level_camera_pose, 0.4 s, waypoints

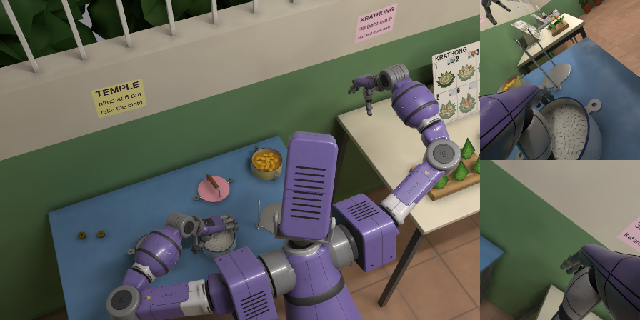R 397 1207 1205, 0 100 0, -40 0 92, 96, tips 15 -12 123, 21 106 124, 4 106 125, -13 107 122. L -112 1459 800, 3 100 2, -82 3 -57, 96, tips 15 32 110, 21 -126 111, 4 -126 112, -13 -127 108. Base. Camera 1502, -2 79 62, 100 2 0
R599802551500600500460500592096t500500500i500500500m500500500r500500500 L472865450503600502418503443096t500500500i500500500m500500500r500500500 B500500500

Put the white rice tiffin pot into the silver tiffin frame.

L472865450502600502418503443096t500495503i500506504m500506504r500504504
